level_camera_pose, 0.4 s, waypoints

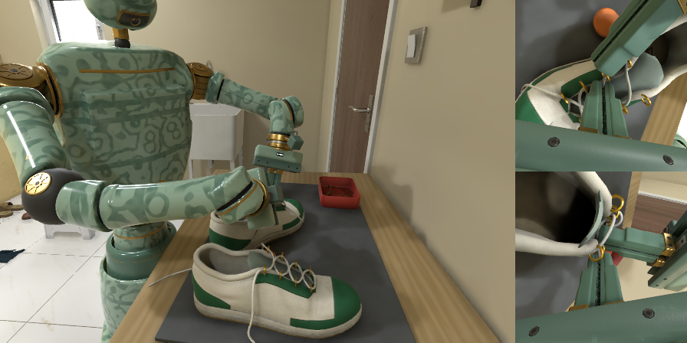R 34 293 550, 35 49 80, -20 -80 57, 2. L 29 306 587, -19 90 -40, -98 -21 -1, 1. Base. Camera 406, 0 37 93, 100 0 0
R509573388535549580480420557002 L507576397481590460402479499001 B500500500

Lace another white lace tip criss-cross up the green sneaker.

R509573387535549580480420557000 L507576398481590460402479499016
